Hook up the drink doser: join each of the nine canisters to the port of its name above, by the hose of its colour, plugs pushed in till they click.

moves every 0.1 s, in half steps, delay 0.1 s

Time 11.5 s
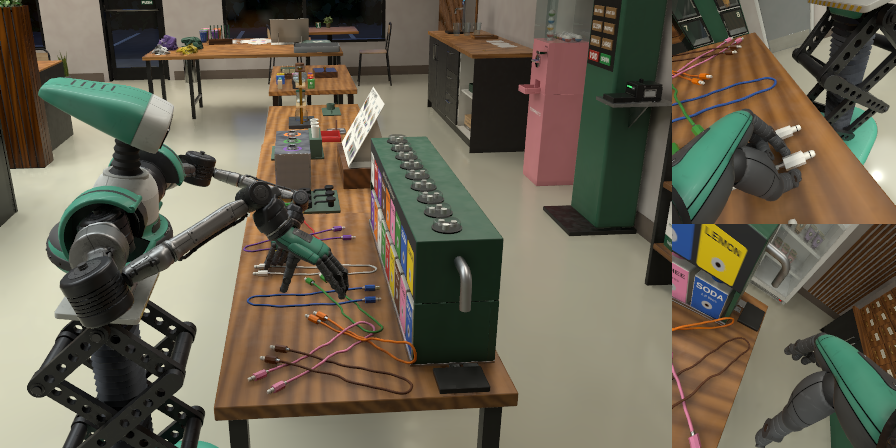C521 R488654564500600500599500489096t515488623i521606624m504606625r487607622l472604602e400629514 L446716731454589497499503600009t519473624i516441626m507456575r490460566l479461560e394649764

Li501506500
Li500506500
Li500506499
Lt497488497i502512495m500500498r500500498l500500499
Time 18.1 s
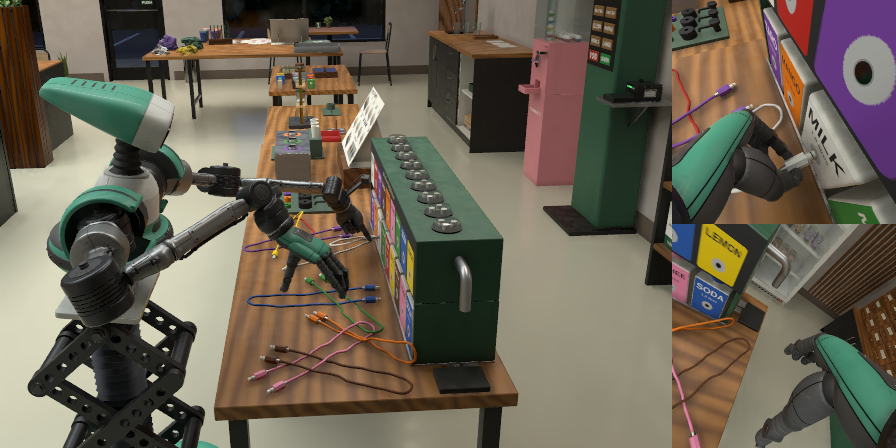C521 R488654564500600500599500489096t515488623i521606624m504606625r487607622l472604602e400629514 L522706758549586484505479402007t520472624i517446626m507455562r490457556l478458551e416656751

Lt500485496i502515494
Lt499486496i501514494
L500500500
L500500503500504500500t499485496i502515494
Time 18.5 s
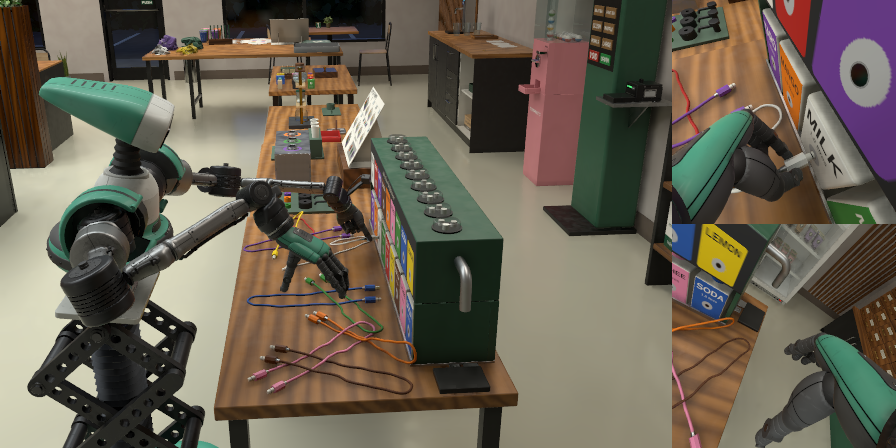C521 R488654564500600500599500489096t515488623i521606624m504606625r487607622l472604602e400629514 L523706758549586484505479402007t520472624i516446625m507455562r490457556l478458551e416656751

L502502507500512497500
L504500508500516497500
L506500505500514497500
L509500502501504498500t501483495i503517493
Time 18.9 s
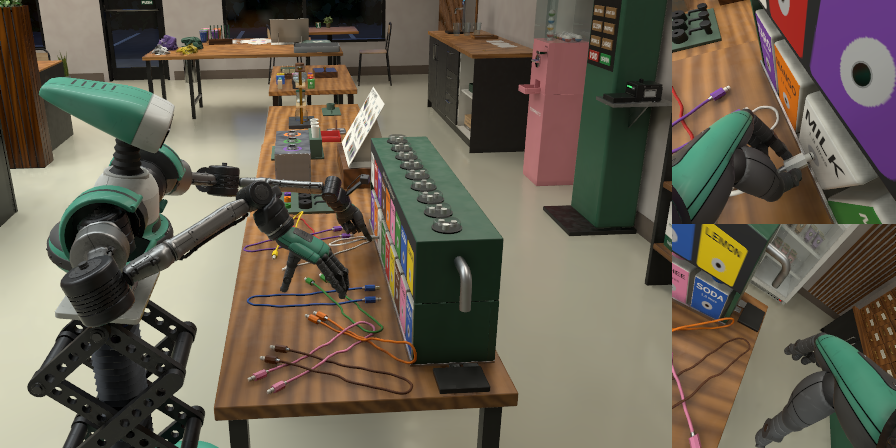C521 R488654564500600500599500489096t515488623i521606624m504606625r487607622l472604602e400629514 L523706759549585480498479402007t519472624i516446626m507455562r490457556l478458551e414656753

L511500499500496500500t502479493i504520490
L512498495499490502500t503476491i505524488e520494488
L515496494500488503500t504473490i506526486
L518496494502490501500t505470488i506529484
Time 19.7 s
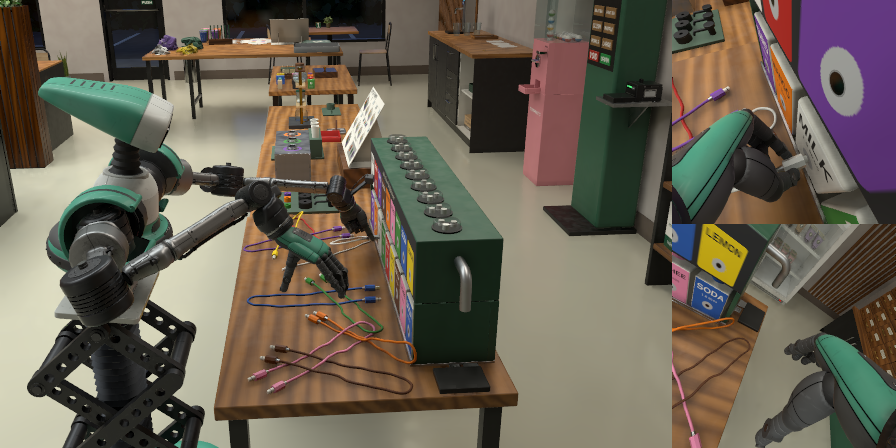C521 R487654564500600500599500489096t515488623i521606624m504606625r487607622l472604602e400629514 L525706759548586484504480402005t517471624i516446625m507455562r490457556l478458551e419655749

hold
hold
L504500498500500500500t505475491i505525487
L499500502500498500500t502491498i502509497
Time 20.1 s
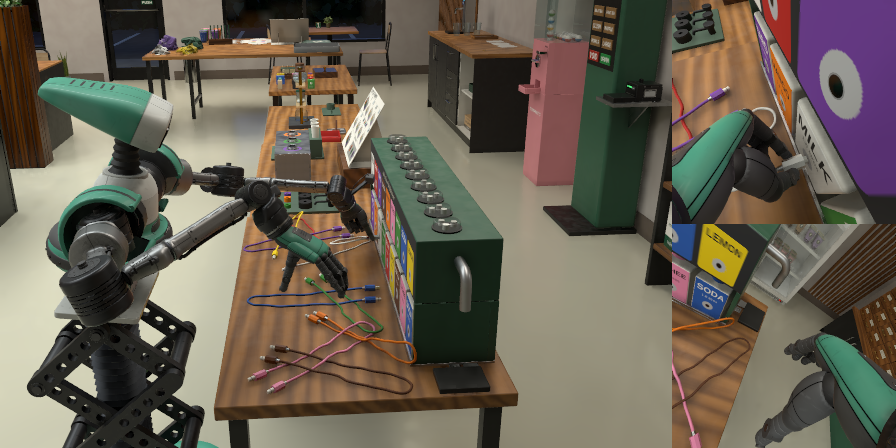C521 R487654564500600500599500489096t515488623i521606624m504606625r487607622l472604602e400629514 L525706759548586484504479402005t517471624i516446625m507455562r490457556l478458551e419655750

L498502499500492497500t500501500i500499500
L499502494501484493500t499501500i500499500
L496500492500480490500t499501500i499498500
L491500492500482490500t500502500
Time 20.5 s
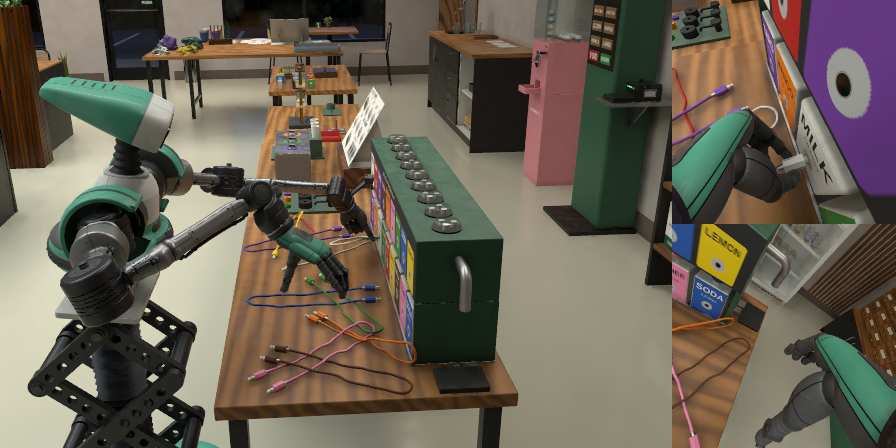C521 R488654564500600500599500489096t515488623i521606624m504606625r487607622l472604602e400629514 L525706758553584488512479403009t516473624i516443626m507455562r490457556l478458551e418656750

L481500495502488494500t500504500i499495499m500500502r500501501l500501501
L473500495501494498500t499502500i499492499r500501502
L477498499t499500500i499491499m500501507r500502506l501502505
Lt499497500i499496500m500501504r500501505l501501503
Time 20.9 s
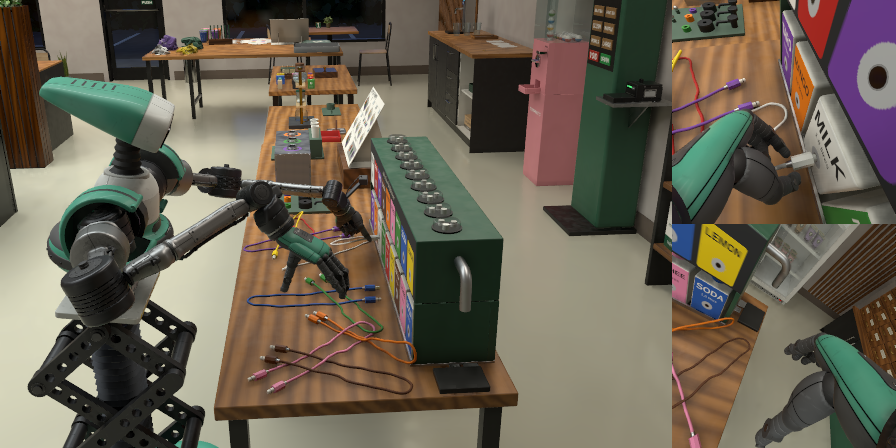C521 R488654564500600500599500489096t515488623i521606624m504606625r487607622l472604602e400629514 L521706758556583492517480404015t516475624i515435625m507456567r490459559l478460554e415656752

Lt499496500m500501507r500501503l501501506
Lm499500507r500501506l501501505
Lt500495500i501504500
hold
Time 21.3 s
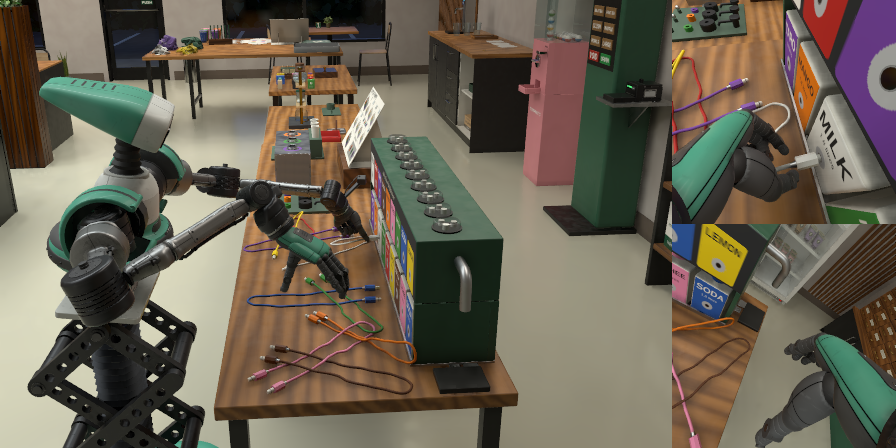C521 R488654564500600500599500489096t515488623i521606624m504606625r487607622l472604602e400629514 L521706758555583492517480404010t515471624i515435625m506456574r490460565l479461559e415656752

Lt500496500i500504500m500500501
Lt500497500i500504500
Lt500497500i500504500
Lt500501500i501504500
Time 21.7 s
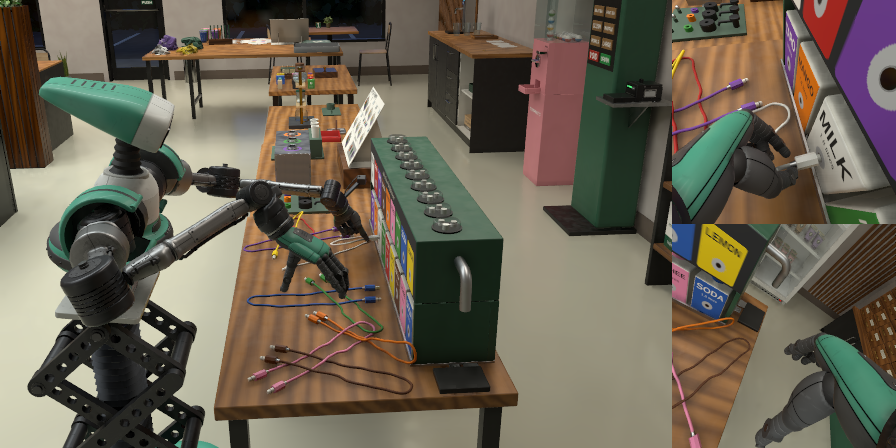C521 R488654564500600500599500489096t515488623i521606624m504606625r487607622l472604602e400629514 L521706758555583492517480404004t515468624i516441625m506456575r490460566l479461560e415656752

Li501504500
Li500504500
Li500504500
Li500504500
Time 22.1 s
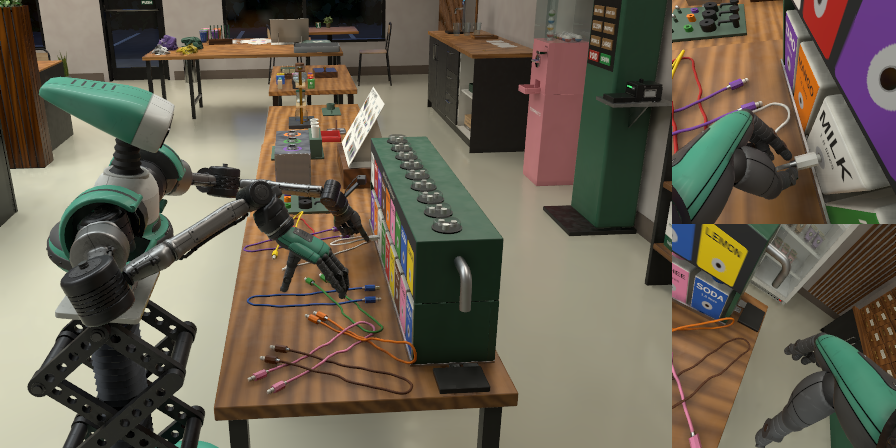C521 R488654564500600500599500489096t515488623i521606624m504606625r487607622l472604602e400629514 L521706758555583492517480404003t515469624i516445625m506456575r490460566l479461560e415656752

Li501504500
Lt500495499i500503499m500500499r500500499
Lt501487497i502511496m500500497r500499498l500499498
Lt502479493i503518491r500500497l500500497
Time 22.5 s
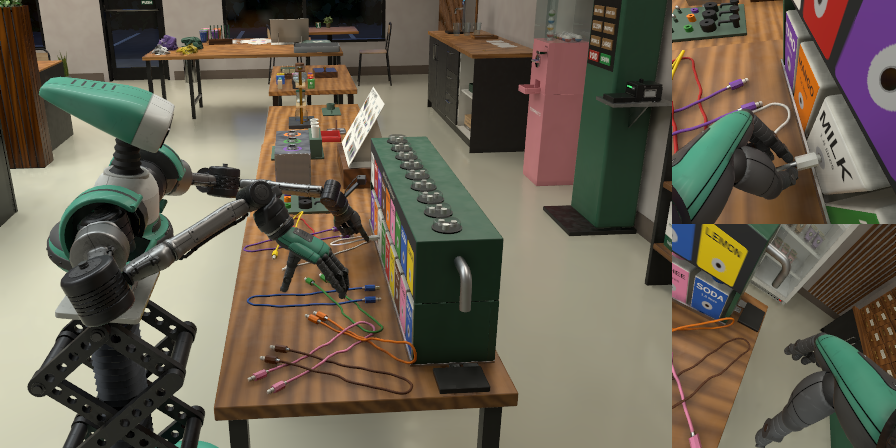C521 R488654564500600500599500489096t515488623i521606624m504606625r487607622l472604602e400629514 L521706758555583492517480404000t515467624i517448625m506456574r490460565l479461559e415656752

Lt503474490i505523488m500500497r500500497
Li504524488m500500497r500500497l501500497
Lm500500497r500500497
Lm500500497r500500497l501499498
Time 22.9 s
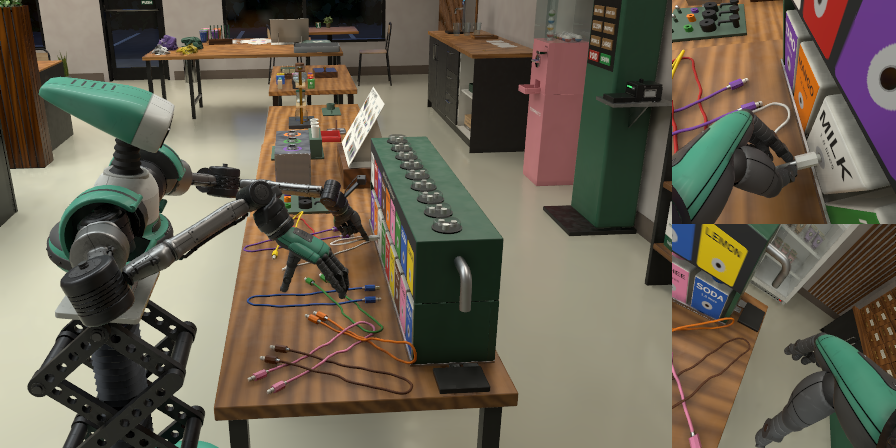C521 R488654564500600500599500489096t515488623i521606624m504606625r487607622l472604602e400629514 L521706758555583492517480404000t515466624i517448625m506456570r490460562l479461556e415656752

Lm500500497r500500497l500500498
Lt503475490i505525488m500500497l500500498
L503500500m500500497r500499497l500500498
L506500499m500500497l500499498
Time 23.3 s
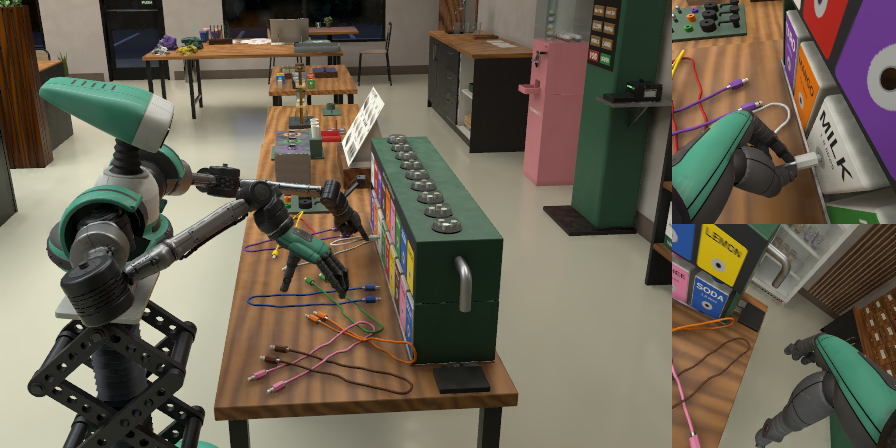C521 R488654564500600500599500489096t515488623i521606624m504606625r487607622l472604602e400629514 L521706758555583492517480404000t515466624i517449625m506456566r490460558l479460553e415656752

L507498498t503474490m500500497
L511496496m500499498r499499499l500499499
L516494493i505525488l500499499
L522494489t503473489i505526487m500499499r499499499
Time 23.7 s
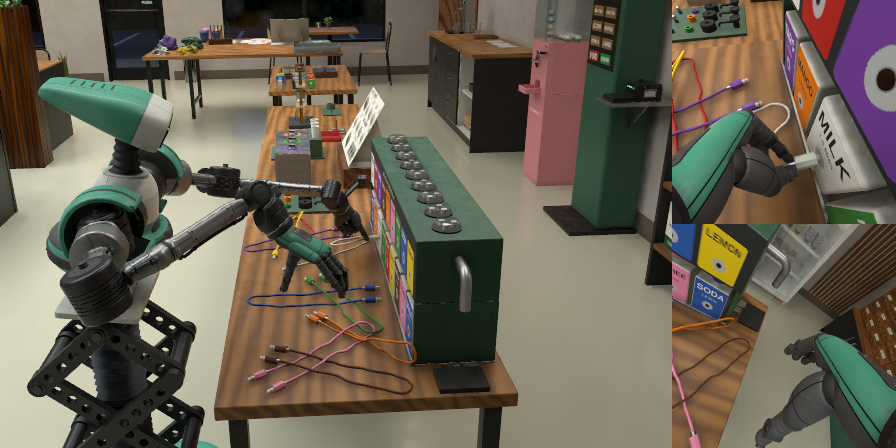C521 R487654564500600500599500489096t515488623i521606624m504606625r487607622l472604602e400629514 L521705758555583492517480404000t515466624i517448626m506455563r490459557l478459552e416656751

L527494486r500499499l500499499
L530496486r500498499
L530500486
L531502487
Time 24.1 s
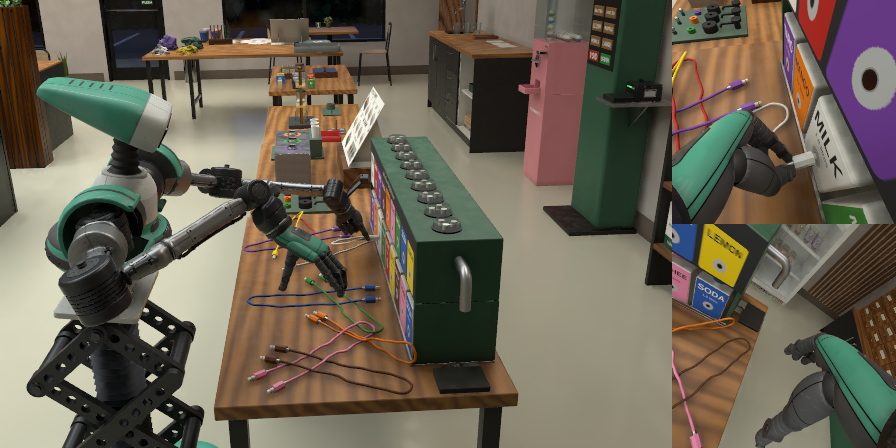C521 R487654565501600500599500489096t515488623i521606624m504606625r487607622l472604602e400629514 L522705757554584493518480404000t513465624i516448626m506455563r490457556l478458551e418657749

L530502491
L531500494
L531498494
L530496491
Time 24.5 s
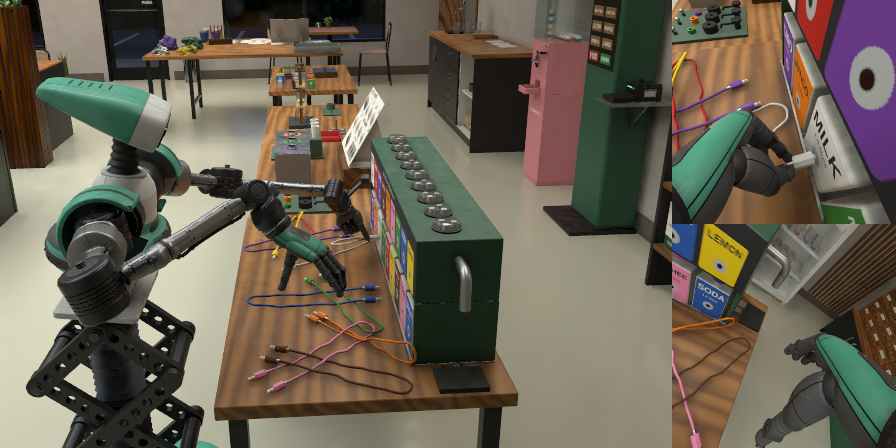C521 R487654564500600500599500489096t515488623i521606624m504606625r487607622l472604602e400629514 L523704758554584493518480404000t512464624i516447626m506455563r490457556l478458551e418657749

L529496487
L524496481t506475490i506528486
L524500484
Li506529486
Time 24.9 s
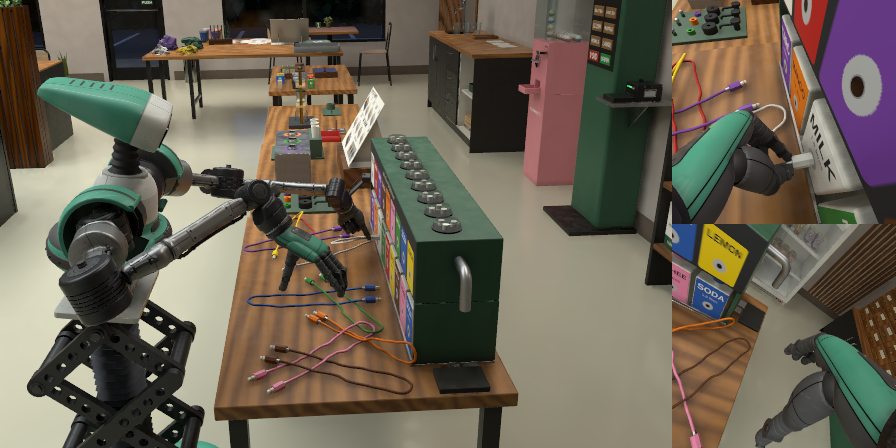C521 R487654565500600500599500489096t515488623i521606624m504606625r487607622l472604602e400629514 L523704758554584493518481404000t511462623i516446626m506455563r490457556l478458551e419657749

L523502485
hold
Li506530486
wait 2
L509502492498502499500t506480492i505527488m500500501r500500501l500500501
L496500499500500500500t504492497i502512495m500501505r500501502l501502504
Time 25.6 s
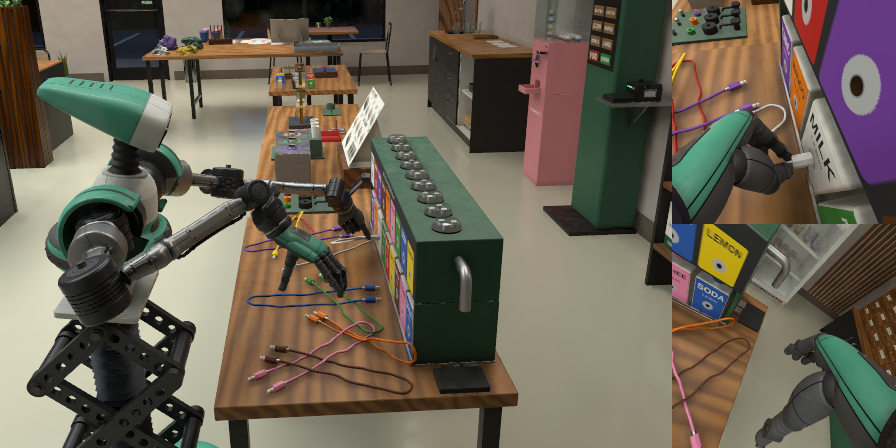C521 R487654564500600500599500489096t515488623i521606624m504606625r487607622l472604602e400629514 L523704757555584493518480404000t512461623i516445627m506455563r490457556l478458551e418657749

L494500501t504507500i500495498m500501509r500501505l501502506
L496498499t503512501i499488499m500499508r500502505l501502507
L496486499t503512501i499487498m500500504
L492476504i499489500m500500502r500500502l500501503
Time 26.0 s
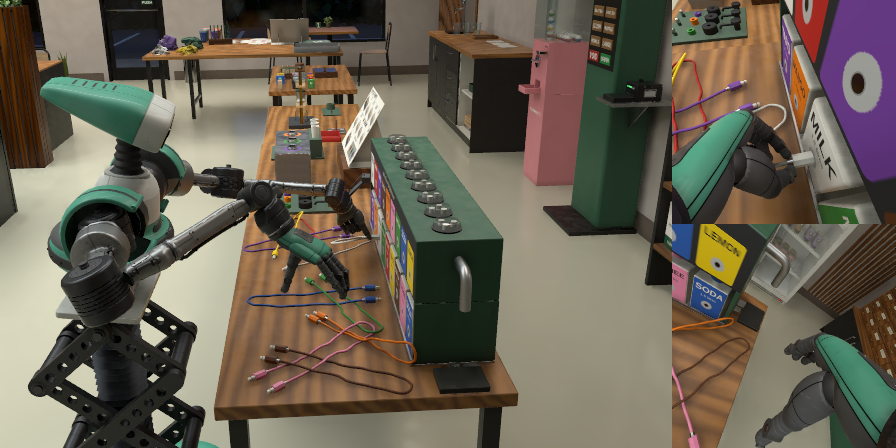C521 R488654564500600500599500489096t515488623i521606624m504606625r487607622l472604602e400629514 L522703757554584494518481404012t515472624i515434625m506455571r490459562l479461558e417656750

L489468507t500503500i499497500r500500502e494482513
L484466507i500500501m500500502r500500502l500500501
L466468503t500499500m500500502r500500502
L446476499r500500502
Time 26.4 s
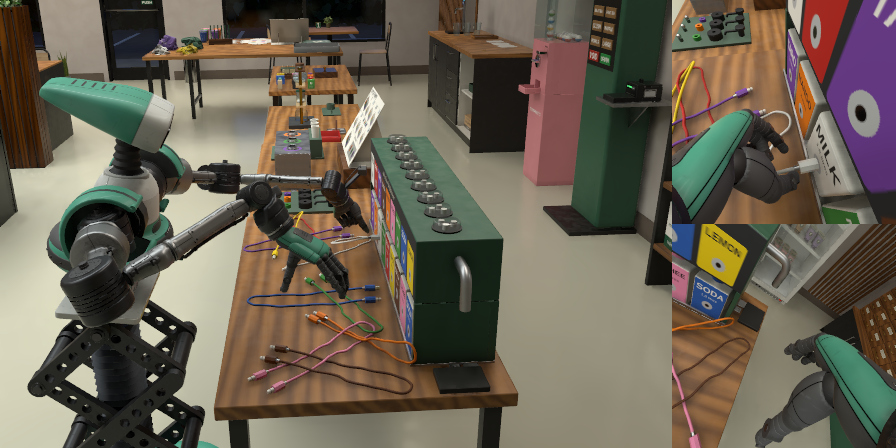C521 R488654564500600500599500489096t515488623i521606624m504606625r487607622l472604602e400629514 L519697758554584494518481404014t515474624i515432625m506456573r490459564l478461559e414653754

L427488497i500501500m500501501
L414498497r500501501
L417508496r500501501
L431512495
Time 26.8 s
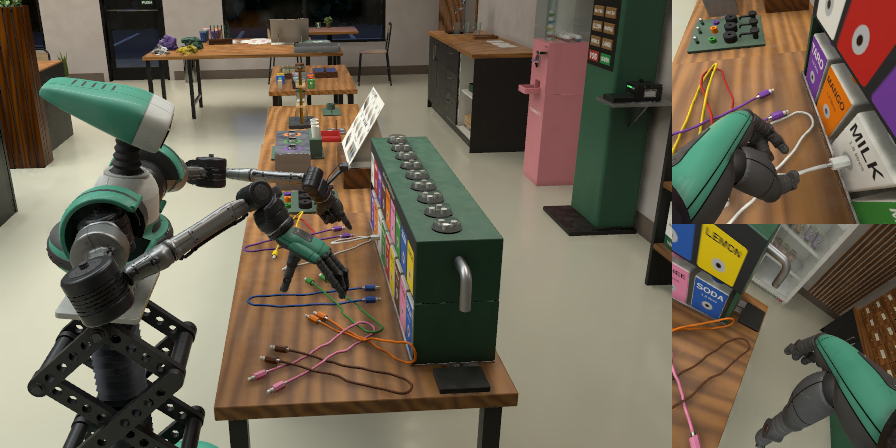C521 R488654564500600500599500489096t515488623i521606624m504606625r487607622l472604602e400629514 L501696758555583494518481404013t515473624i515433625m506457574r490460566l478461560e401650762

L459510497
hold
hold
hold
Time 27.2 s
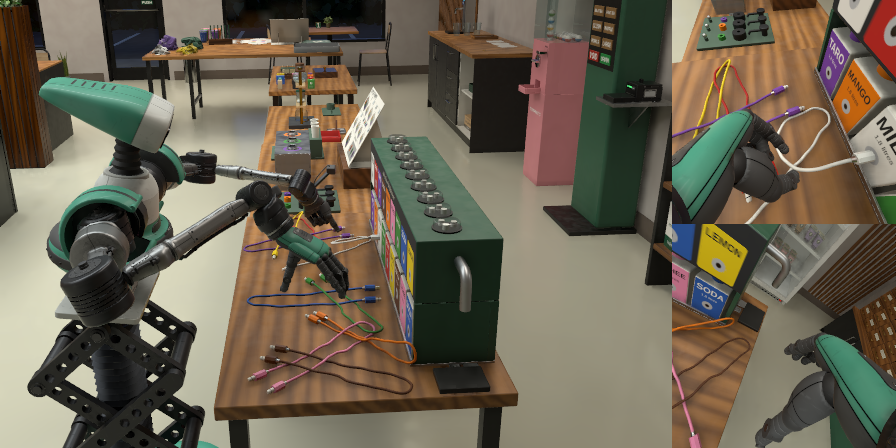C521 R488654564500600500599500489096t515488623i521606624m504606625r487607622l472604602e400629514 L498697757555584493518480404013t515473624i515433625m506457574r490460566l478461560e396648764

hold
L500500500 B500500499
B500500489
B499501472
B498502453
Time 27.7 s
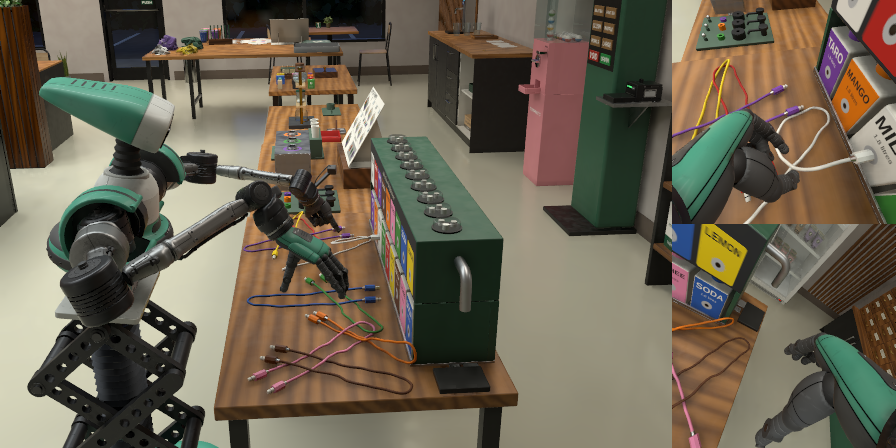C521 R486654562500600500599500487096t515488623i521606624m504606625r487607622l472604602e396629513 L500697755554584492517480403013t515473624i515433625m506457574r490460566l478461560e400648763

B498503441
B498503437
B498502443
B498502456
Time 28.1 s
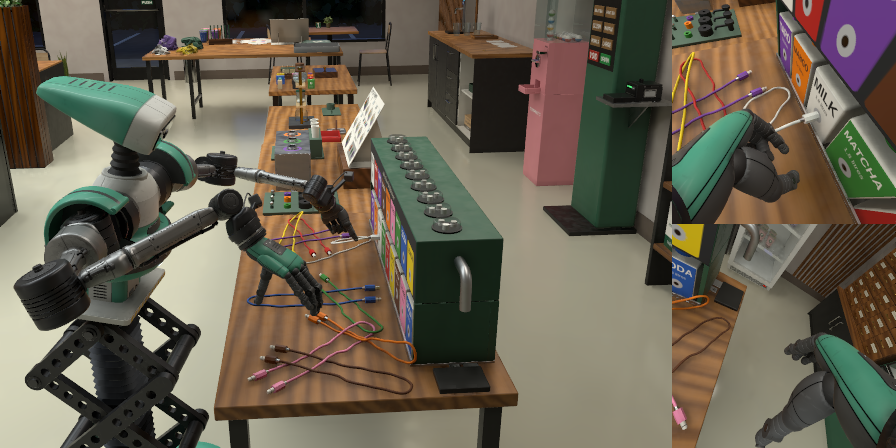C521 R472654545500600500596500471096t515488623i521606624m504606625r487607622l472604602e374629511 L516697733552584484501480402013t515473624i515433625m506457574r490460566l478461560e419648756

B499501475
hold
hold
hold
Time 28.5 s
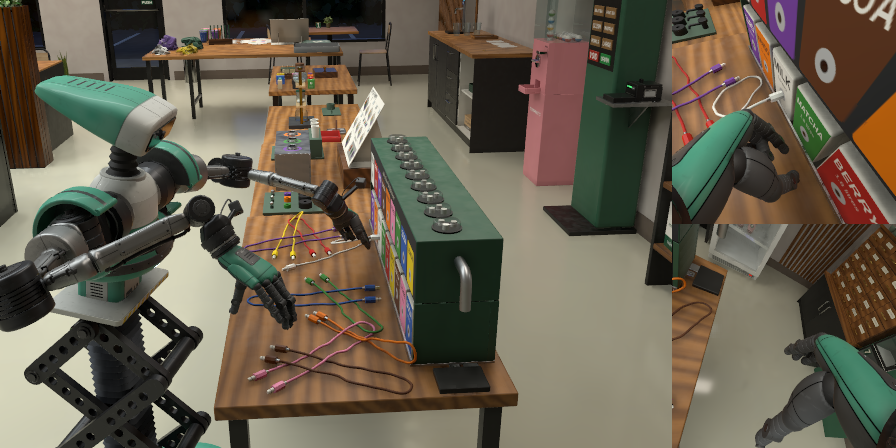C521 R465654539500600500594500465096t515488623i521606624m504606625r487607622l472604602e368629511 L521697724551584481495480402013t515473624i515433625m506457574r490460566l478461559e424648754

hold
hold
L490488481506500502500
L479480459512498502500
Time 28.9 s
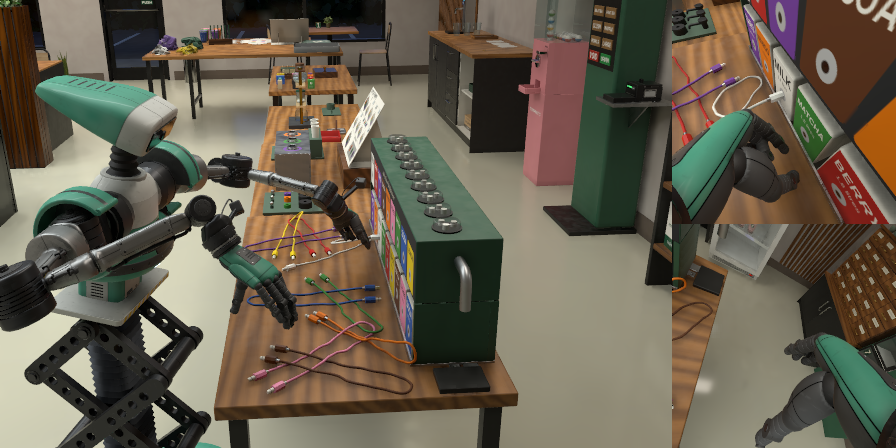C521 R465654539500600500594500466096t515488623i521606624m504606625r487607622l472604602e368629511 L520697723551584482495482402013t515473624i515433625m506457574r490460566l478461560e424649754

L468484435517498504500
L463498420520498504500
L465512411522498505500
L473526413522498505500
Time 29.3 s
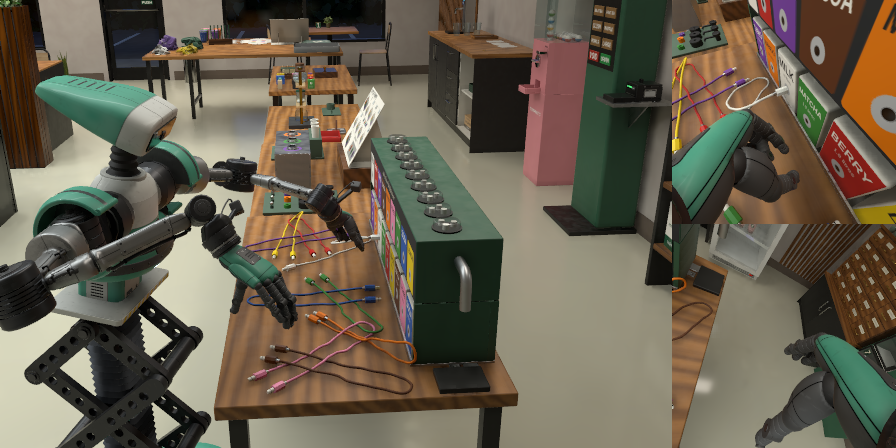C521 R465654539500600500594500466096t515488623i521606624m504606625r487607622l472604602e368629511 L514695711549587492496493400013t515473624i515433625m506457574r490460566l478461559e431654747

L488536430517498504500
L500540450510498503500e533524454
L503526474
L503510490502500501500
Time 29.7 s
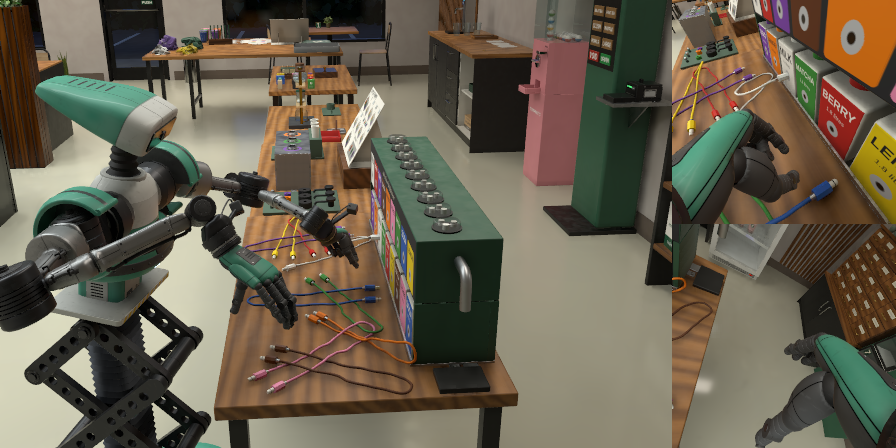C521 R465654539500600500594500466096t515488623i521606624m504606625r487607622l472604602e368629511 L512702698547588502498503400013t515473624i515433625m506457574r490460566l478461559e438659738

hold
hold
hold
L517512486500490500500
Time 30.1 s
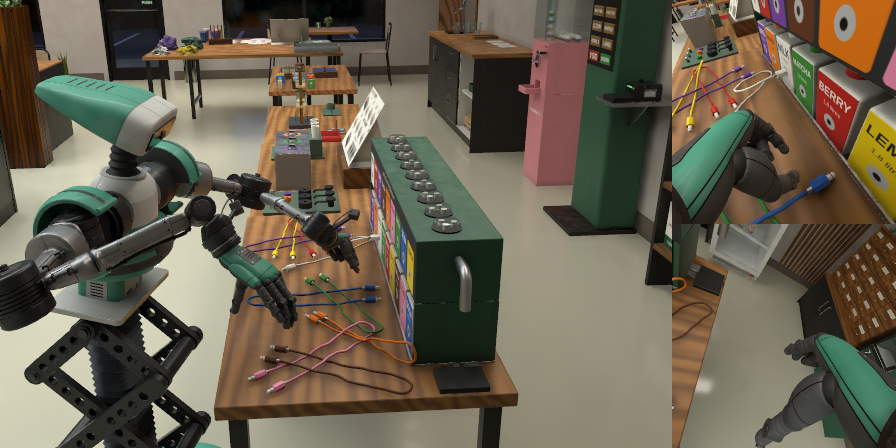C521 R465654539500600500594500466096t515488623i521606624m504606625r487607622l472604602e368629511 L512703698547588502498504400013t515473624i515433625m506457574r490460566l478461559e438660738

L534528471498480499500
L539544465498478499500
L531550472500482500500
L516544484500490500500
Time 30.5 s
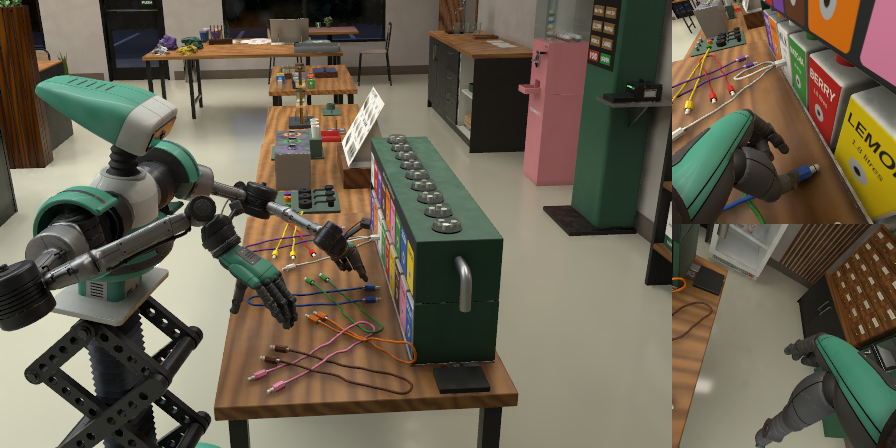C521 R465654538500600500594500465096t515488623i521606624m504606625r487607622l472604602e368629511 L519710692546588508511503401013t515473624i515433625m506457574r490460566l478461559e444665726

L505534494
L500526500
L499520502
L499512502
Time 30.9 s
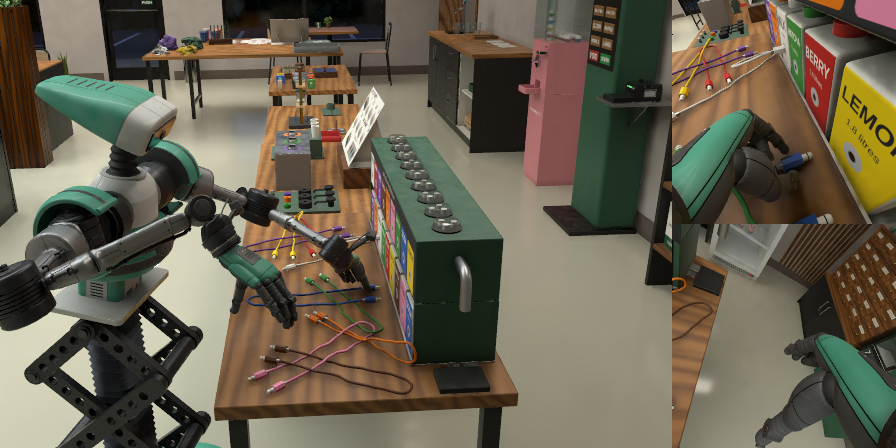C521 R465654539500600500594500466096t515488623i521606624m504606625r487607622l472604602e368629511 L520716692547588508512503401013t516473624i515433625m506457574r490460566l478461559e444667723

hold
hold
Lt499499501i500503500
Lt499497501i500505500
Li500505500
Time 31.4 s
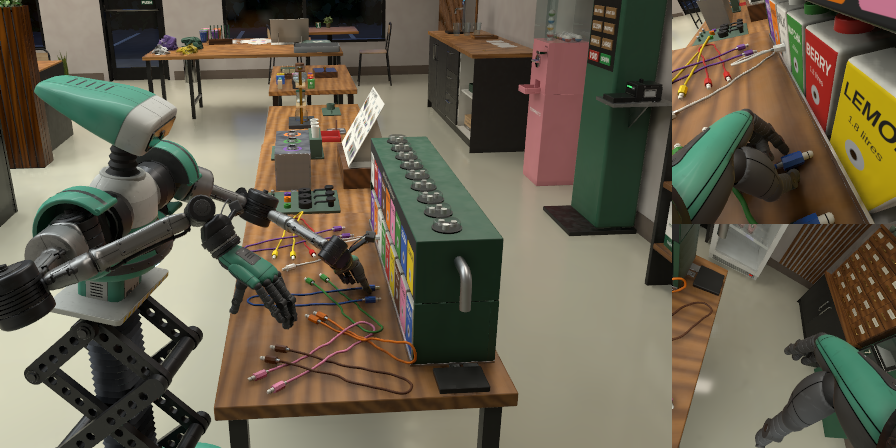C521 R465654539500600500594500466096t515488623i521606624m504606625r487607622l472604602e368629511 L520716691547588508512502401010t516471625i515435626m506457574r490460566l478461559e444667723

Lt498495500i500506500
Lt498494500i500506500
Lt498493499i500506500
Lt498497499i500502499
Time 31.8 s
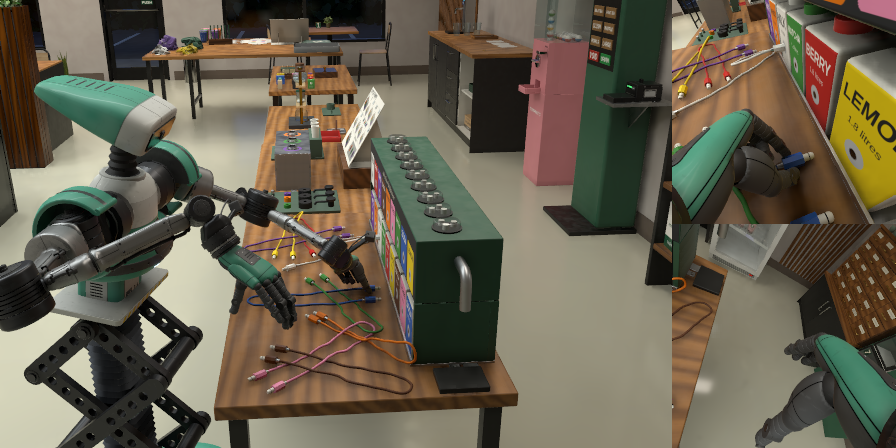C521 R465654538500600500594500466096t515488623i521606624m504606625r487607622l472604602e368629511 L520716691547588508512502401005t517469625i515440626m506457574r490460566l478461559e444667723

Lt499486495i502513495m500500499r500500499l501500499
Lt501475490i504523489m500500497r500500497l501500497
Lt502467485i506529485
Lt502469486m500500497r500500497
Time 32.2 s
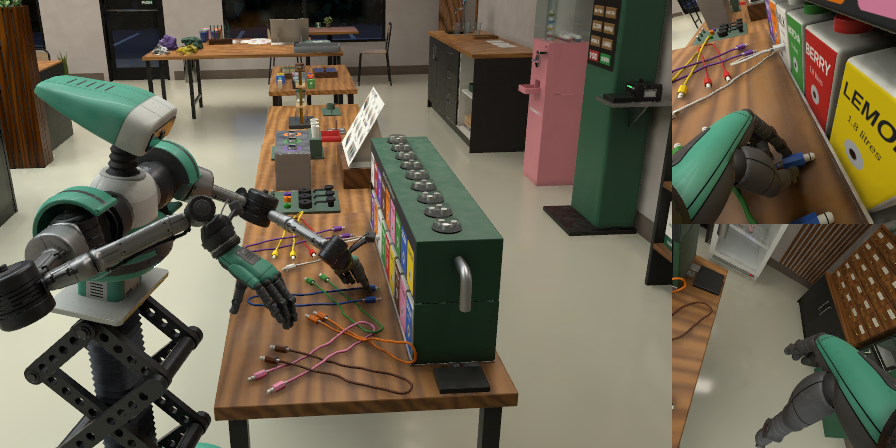C521 R465654539500600500594500466096t515488623i521606624m504606625r487607622l472604602e368629511 L520716691547588508512502401003t517467624i521442625m506457572r490460563l479461557e444667723

Lm500500497r500500497l501500498
Lt503470487m500500497l501499498
Lm500500497r500500497l500500498
Lm500500497r500500497l500500498
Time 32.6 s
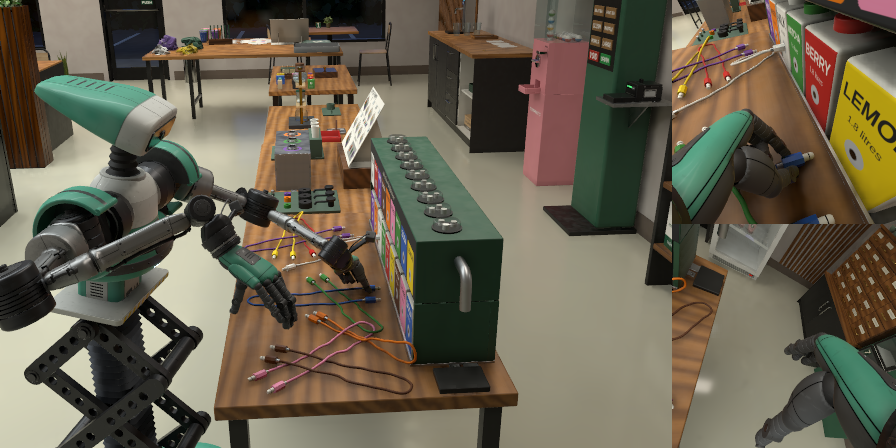C521 R465654539500600500594500466096t515488623i521606624m504606625r487607622l472604602e368629511 L520716691547588508512502401003t517467624i516442625m507457568r490460560l479460555e444667723

hold
Lm500500497r500499497l500499498
hold
hold
L499478502m500499498r499499499l500499499
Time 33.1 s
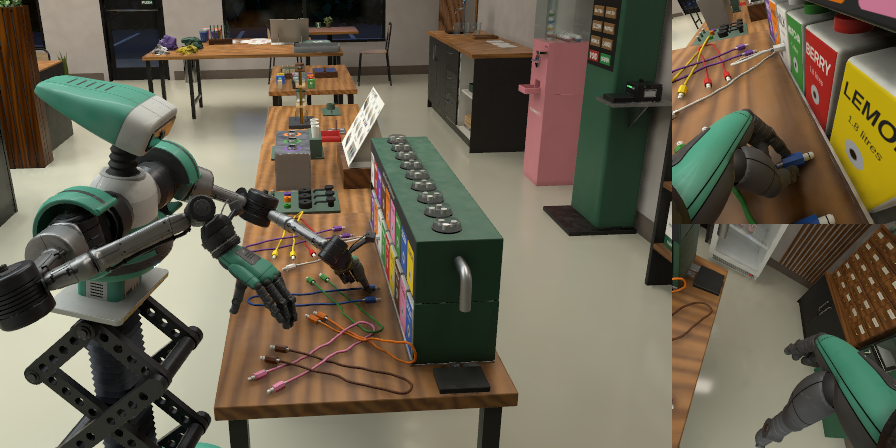C521 R465654539500600500594500466096t515488623i521606624m504606625r487607622l472604602e368629511 L520716691547588508512503401003t517467624i516442625m507456565r490459557l479459552e444667723

L496448499e508478509
L490416497498500499500t502472489i505525488m500499498r500499499l500499499e509470518
L482400490496500499500t501480493i503518493m500499498r500499499l500499499e515442526
L476392488491500498500t501484495i503514495e522406533
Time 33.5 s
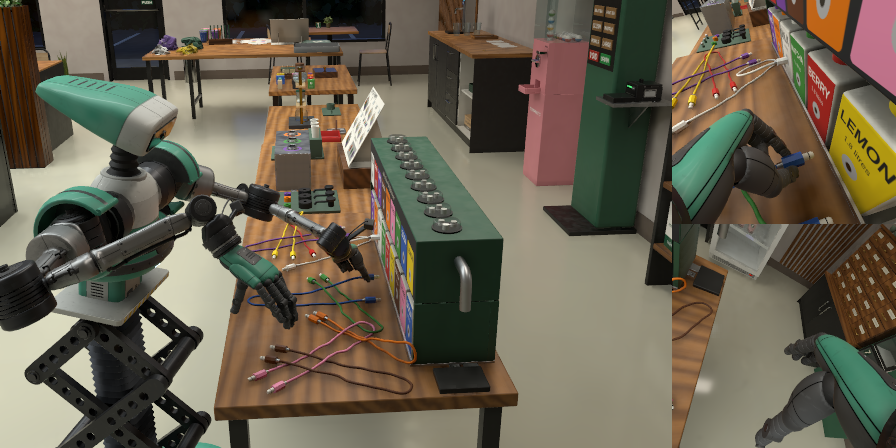C521 R465654539500600500594500466096t515488623i521606624m504606625r487607622l472604602e368629511 L518703690547588507512501401004t517467624i516442625m507455563r490458556l478458551e446661726

L475388487490500497500t501481493i503517493r500498499e522380533
L472390484488500498500t502478492i504521491e511382530
L470390480486500498500t502475490i504524489m500500501e503396521
L469392474483500499500t503472489i505527488e497410516
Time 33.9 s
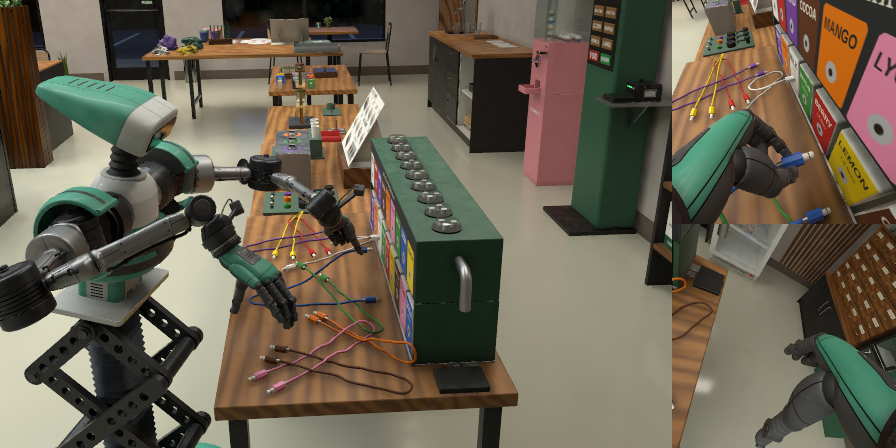C521 R465654539500600500594500466096t515488623i521606624m504606625r487607622l472604602e368629511 L512678686549587499512491401004t516467624i517442625m507455562r490457555l478458551e448639732

L470400464480502496500t503470487i504529485e496426507
L475422446473502495500t504470487e502452494
L484452425467502496500i506529485e511502483
L500498412465504495500t503473489i504526488e521566465
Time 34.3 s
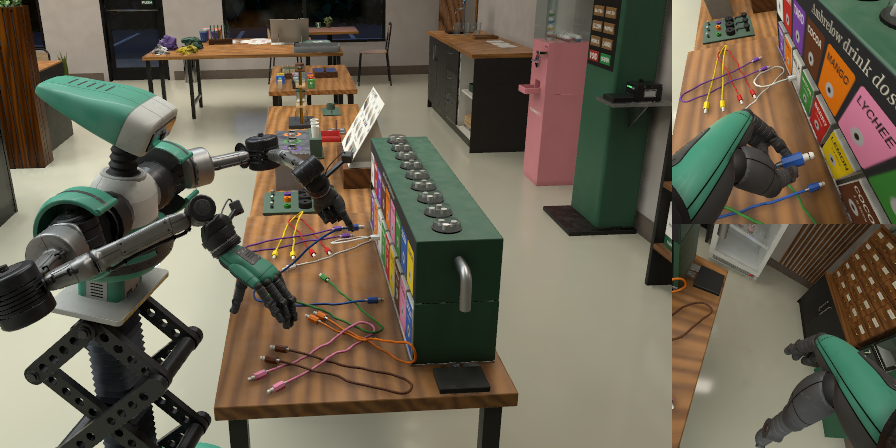C521 R465654539500600500594500466096t515488623i521606624m504606625r487607622l472604602e368629511 L508664676552584484511475404003t516467624i517442625m507455563r490457555l478458551e449630732

L514540411468502494500t504471488i505528486e522610451
L520566413471500494500t504470487i505529485e514624442
L521572416473500495500e505612437
L519570414475500495500e497594438
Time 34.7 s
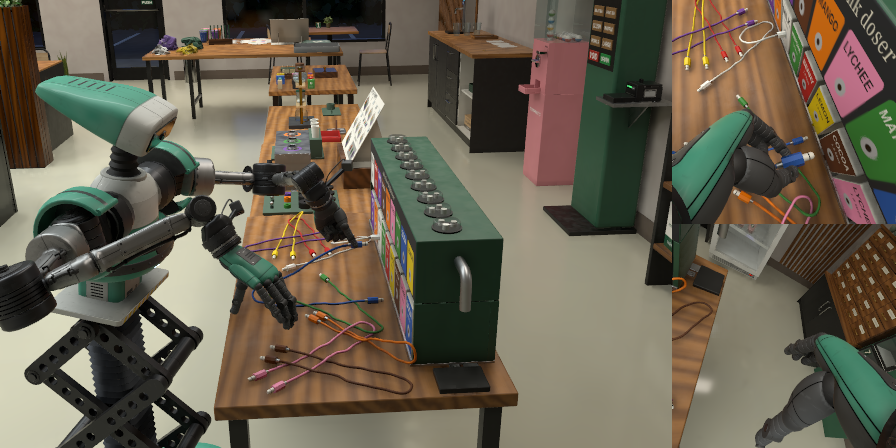C521 R465654539500600500594500466096t515488623i521606624m504606625r487607622l472604602e368629511 L511675657554577467509456411004t516467624i517442625m507455563r490457555l478458551e452652721

L519566414477500494500e494580435
L516562409478500495500e491572433
L511560405478502495500e486568429
L505554400481502495500e483562423
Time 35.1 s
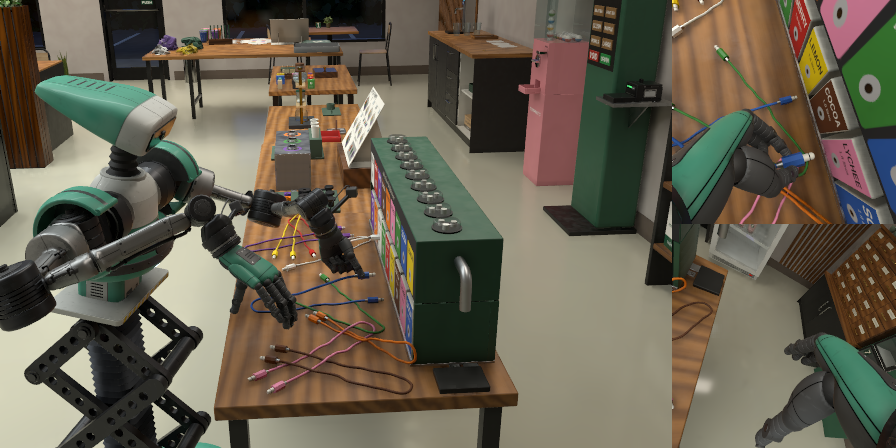C521 R465654539500600500594500466096t515488623i521606624m504606625r487607622l472604602e368629511 L514687639556570455507442419004t516467624i517442625m507455563r490457555l478458551e450667707

L501552399481502495500e479556422
L498550399481500495500e474550421
L502550403483500496500e474540424
L521552416487500497500
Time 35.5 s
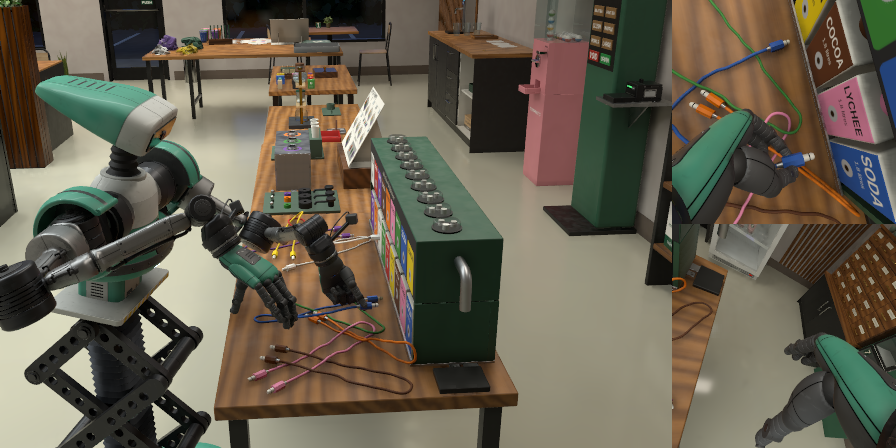C521 R465654539500600500594500466096t515488623i521606624m504606625r487607622l472604602e368629511 L514698619557562447506432427004t516467624i517442625m507455563r490457555l478458551e446677691

L544552438
L560538469
L559524494
L539508506500502497500t505470487
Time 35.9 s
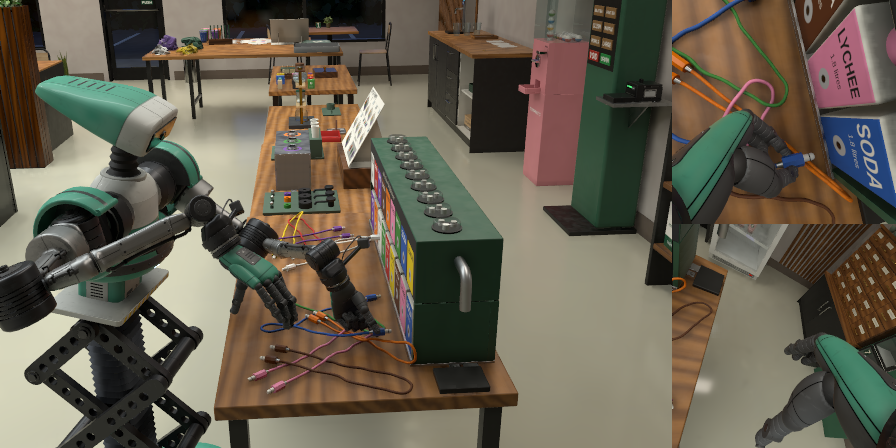C521 R465654539500600500594500466096t515488623i521606624m504606625r487607622l472604602e368629511 L524706610558561445506430429004t516467624i517442625m507455563r490457555l478458551e446675681

L516500506
Lt505473489i504526488
Lt504481493i502518492m500500499
Lt503486496i501513495
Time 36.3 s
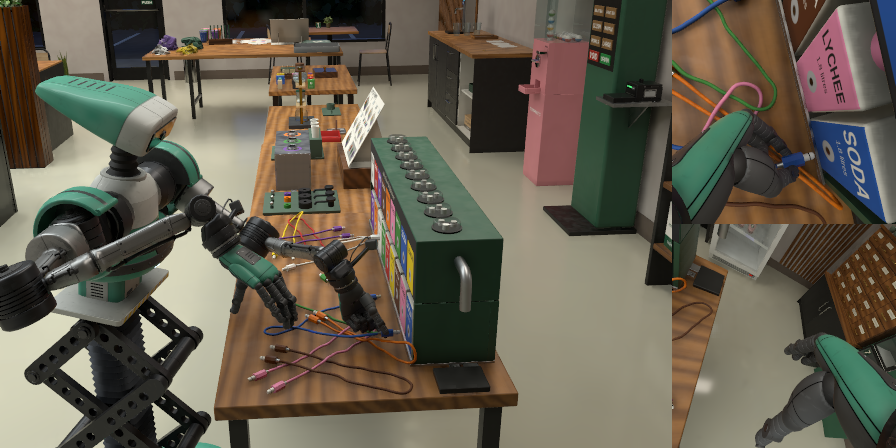C521 R465654539500600500594500466096t515488623i521606624m504606625r487607622l472604602e368629511 L526706611558560445504430429004t517467624i516442625m507455563r490457555l478458551e446674682

L507498501
L520496501
L527496502m500500501
L523498501
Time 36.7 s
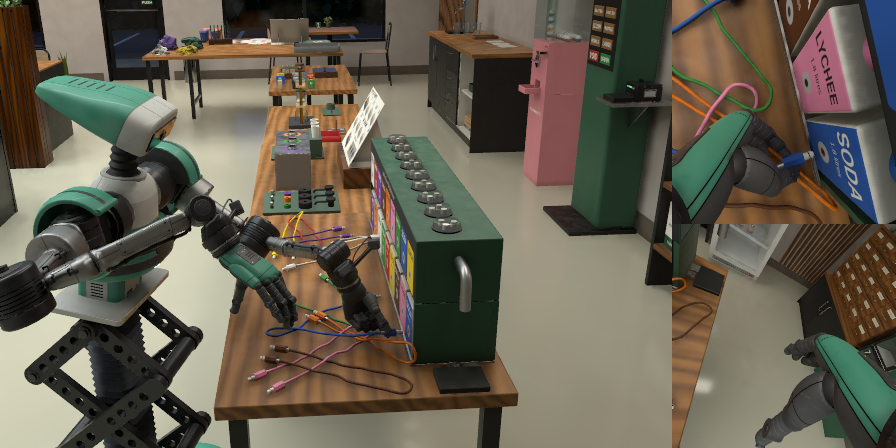C521 R465654539500600500594500466096t515488623i521606624m504606625r487607622l472604602e368629511 L529706611558560445504430429004t518468625i516441625m507455562r490457555l478458551e447673680

L517498501
L513498503
L509498502
Lt503483494i503517493
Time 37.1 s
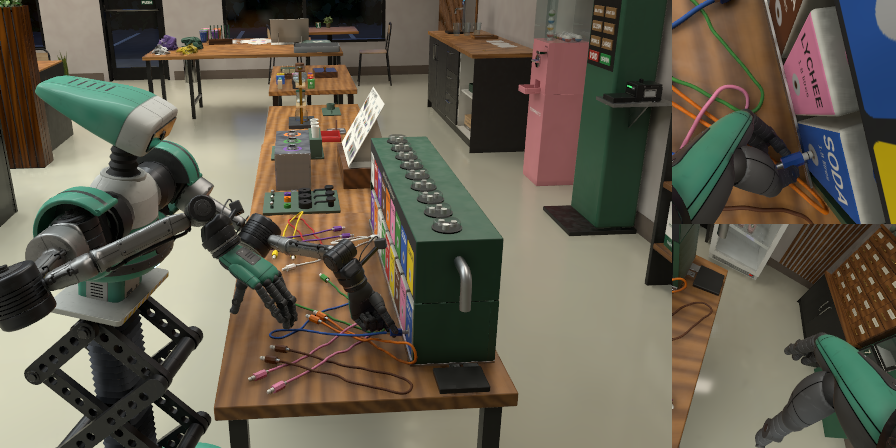C521 R465654539500600500594500466096t515488623i521606624m504606625r487607622l472604602e368629511 L532706611558560445504430429004t517467624i516441625m507455563r490457555l478458551e448671679

L507500501t503480493i503520492
Lt503477491i504523490
Lt504474490i505525489
L504498501t505470487i506529486
